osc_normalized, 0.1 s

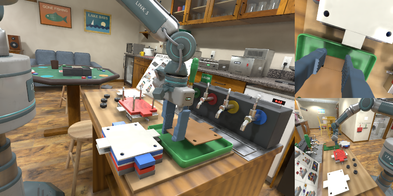R 535 -510 56, 0 0 -100, 6 100 0, 39. Camera 228 -828 295, 53 79 -30, 84 -53 10

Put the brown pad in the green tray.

[-0.003, 0.002, -0.040, -0.002, 0.045, -0.014, 0.22]
